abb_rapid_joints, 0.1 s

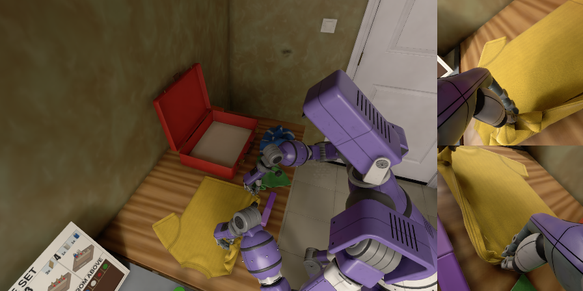R joints 45 40 -28 121 42 -81 17, 434 -145 28, -16 0 -99, 87 46 -14, 0, tips 15 39 125, 22 52 126, 3 50 125, -12 47 122. L joints 51 26 -28 122 21 -105 38, 457 138 62, -19 0 -98, -98 -2 19, 0, tips 13 -41 125, 21 -50 125, 3 -52 126, -12 -47 122. Torso joints 403. Base. Camera 294 601 1009, 28 -68 -67, -94 -35 -3
T_ROB_R: MoveAbsJ [44.7,39.9,-28.4,121.4,41.7,-81.4,16.7], vmax, fine, tool0;
T_ROB_R: g_MoveTo 0.0;
T_ROB_R: Set_thumb [15.5,38.5,125.5];
T_ROB_R: Set_index [21.6,51.7,126.1];
T_ROB_R: Set_middle [3.3,49.8,124.8];
T_ROB_R: Set_ring [-12.3,46.8,122.0];
T_ROB_L: MoveAbsJ [50.8,25.8,-28.0,122.0,21.0,-105.3,38.2], vmax, fine, tool0;
T_ROB_L: g_MoveTo 0.0;
T_ROB_L: Set_thumb [13.4,-40.9,124.8];
T_ROB_L: Set_index [21.0,-49.7,125.5];
T_ROB_L: Set_middle [3.3,-51.8,125.9];
T_ROB_L: Set_ring [-12.4,-46.9,121.9];
Set_torso [403.0];
Set_base [0.0,0.0,0.0];

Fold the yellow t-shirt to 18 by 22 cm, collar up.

T_ROB_R: MoveAbsJ [48.8,36.7,-29.1,117.8,40.1,-87.8,22.4], vmax, fine, tool0;
T_ROB_R: Set_thumb [19.9,77.0,105.8];
T_ROB_R: Set_index [18.5,28.1,115.0];
T_ROB_R: Set_middle [5.0,41.4,119.8];
T_ROB_R: Set_ring [-12.3,46.7,121.9];
T_ROB_L: MoveAbsJ [53.6,25.6,-27.0,116.2,26.1,-102.1,32.4], vmax, fine, tool0;
T_ROB_L: Set_thumb [19.7,-76.2,106.6];
T_ROB_L: Set_index [18.8,-28.2,114.6];
T_ROB_L: Set_middle [4.7,-40.4,120.1];
T_ROB_L: Set_ring [-12.4,-47.6,121.9];
